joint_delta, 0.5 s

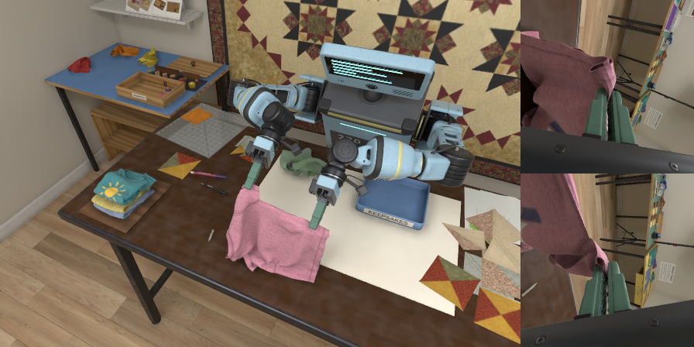R joints 144 33 -90 87 -120 70 -42, 712 -180 267, 85 0 -52, 51 20 84, 5. L joints 137 10 -89 78 -128 75 160, 708 9 203, 84 -1 -55, 55 -2 84, 4. Torso joints 348. Base. Camera 1265 152 900, -65 -35 -68, -46 89 -1

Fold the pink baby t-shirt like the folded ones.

R504507499572558566496502 L498546499575566540507502
